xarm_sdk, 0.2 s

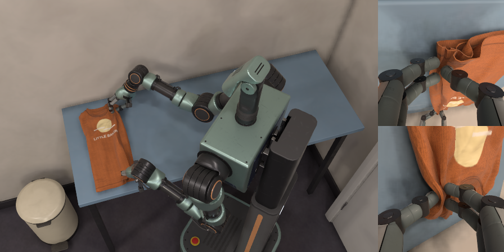R 679 -48 32, 37 40 -84, 56 62 54, 6, tips 0 -11 144, 12 12 146, -12 12 145. L 431 171 31, 47 -22 -85, 66 73 18, 0, tips 0 8 143, 12 -10 146, -12 -8 145. Base. Camera -181 756 1616, 28 -47 -84, -86 -51 1
right.set_servo_cartesian([679.1, -47.8, 32.1, 147.0, 0.1, 137.9])
right.set_gripper_position(41)
right.move_thumb(0.0, -11.5, 143.7)
right.move_index(11.5, 11.9, 145.6)
right.move_middle(-11.5, 11.6, 145.5)
left.set_servo_cartesian([431.3, 170.8, 30.9, 168.2, 29.2, 132.2])
left.set_gripper_position(0)
left.move_thumb(0.0, 8.2, 143.3)
left.move_index(11.5, -9.7, 145.5)
left.move_middle(-11.5, -8.1, 144.9)
base.move(0.0, 0.0, 0.0)

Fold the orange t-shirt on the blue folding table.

right.set_servo_cartesian([676.6, -50.8, 34.9, 147.7, -0.2, 137.9])
right.set_gripper_position(167)
right.move_thumb(0.0, -20.5, 145.7)
right.move_index(11.5, 18.9, 146.6)
right.move_middle(-11.5, 18.6, 146.5)
left.set_servo_cartesian([429.1, 168.6, 32.9, 170.0, 29.4, 133.1])
left.set_gripper_position(133)
left.move_thumb(0.0, 17.2, 145.3)
left.move_index(11.5, -15.7, 146.5)
left.move_middle(-11.5, -15.1, 145.9)
